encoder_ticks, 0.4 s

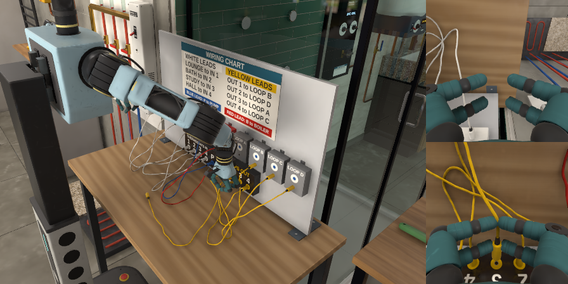R joints 56 50 -97 84 66 -53 -49, 442 -280 75, 4 1 -100, -4 100 1, 0, tips 19 -7 108, 19 8 108, -19 12 107, -19 -12 107. L joints 80 81 -112 120 69 -61 -46, 361 340 204, 4 0 -100, 0 100 0, 24, tips 19 20 109, 19 -20 109, -19 -20 109, -19 20 109. Torso joints 923. Base. Camera -268 -1089 884, 55 68 -49, 78 -62 1
2680,2615,943,3003,2804,1441,1494,0,19,-7,108,19,8,108,-19,12,107,-19,-12,107,2953,2974,777,3410,2838,1349,1523,24,19,20,109,19,-20,109,-19,-20,109,-19,20,109,923,0,0,2048

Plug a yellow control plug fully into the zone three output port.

2667,2558,950,2904,2814,1472,1439,0,19,6,97,19,-10,92,-19,-7,92,-19,6,92,2953,2974,776,3409,2838,1349,1523,24,19,20,109,19,-21,109,-19,-20,109,-19,20,109,923,0,0,2048
